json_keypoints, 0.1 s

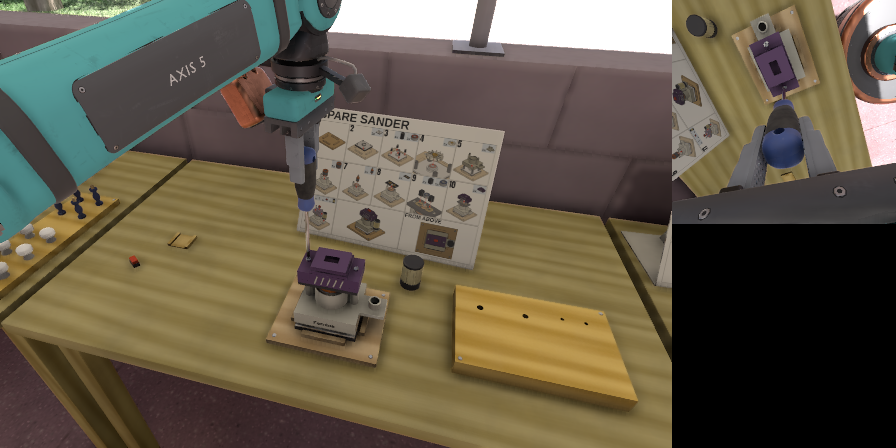R 576 -72 1159, 0 0 -100, -100 -1 0, 31. Camera 138 -316 1434, 73 32 -60, 41 -91 1
{"arm": {"points": [575.8, -73.0, 1279.0, 601.5, -72.3, 1159.0, 550.6, -72.6, 1158.9]}}

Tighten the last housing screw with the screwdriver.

{"arm": {"points": [576.1, -73.2, 1273.4, 595.9, -68.1, 1153.3, 555.4, -77.1, 1153.4]}}
